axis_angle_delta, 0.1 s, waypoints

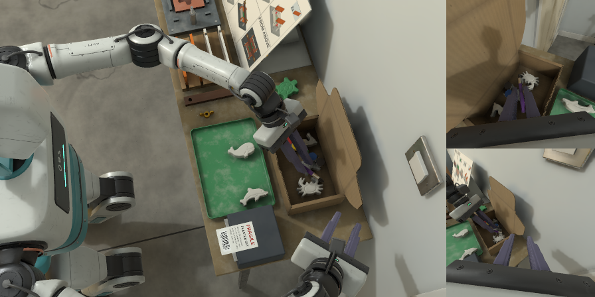R 711 -226 1001, 50 58 -64, 75 -66 -1, 34. L 689 -33 845, 40 -47 -79, -76 -65 0, 17. Base. Camera 439 -408 2033, 5 35 -93, 99 -17 -1

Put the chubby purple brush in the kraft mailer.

right rotation: -0.90 -0.36 -0.24 0.2
left position: -0.1 0.3 4.4; rotation: -0.70 -0.50 -0.51 0.1
base: 0.0 0.0 0.0
